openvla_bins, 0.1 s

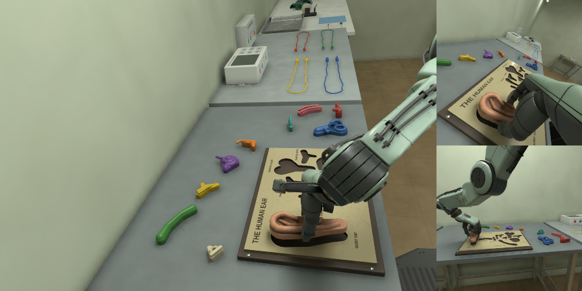R 184 158 709, -5 83 56, 19 -54 82, 29, tips 20 23 148, 19 87 150, 8 54 76, -13 51 67. Camera 583, -14 -85 -50

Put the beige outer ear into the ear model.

128 129 129 128 128 128 31 128 128 128 128 128 128 128 128 128 128 128 128
